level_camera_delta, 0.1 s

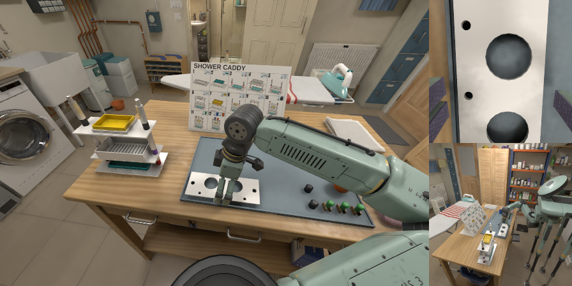R 28 456 302, -15 99 2, 15 0 99, 106. Base. Head 8 42. Camera 492, 0 68 74, 100 0 0

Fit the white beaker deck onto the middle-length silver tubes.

R500505500500501500475 B500500500 E500500
